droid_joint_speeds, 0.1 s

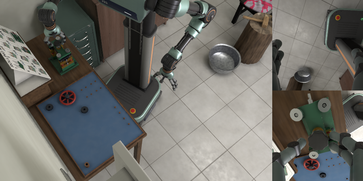R joints -20 39 132 37 -104 -120, 302 -320 1013, 0 0 -100, -82 57 0, 43, tips 0 -31 145, 12 30 147, -12 29 146. L joints -57 21 118 13 -60 101, 92 310 836, 0 0 -100, 0 -100 0, 126, tips 0 75 145, 12 -74 147, -12 -74 147. Torso joints 893. Base. Camera 964 606 2446, -40 -23 -89, -53 85 2

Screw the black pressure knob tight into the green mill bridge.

[0.00, -0.03, -0.01, -0.02, -0.01, -2.13, 0.73, 0.000, 0.026, 0.000, 0.000, -0.025, 0.000, 0.000, -0.018, 0.000, 0.00, 0.00, 0.00, 0.00, 0.00, 0.00, 0.00, 0.000, 0.000, 0.000, 0.000, 0.000, 0.000, 0.000, 0.000, 0.000, 0.000, 0.000, 0.000, 0.00]
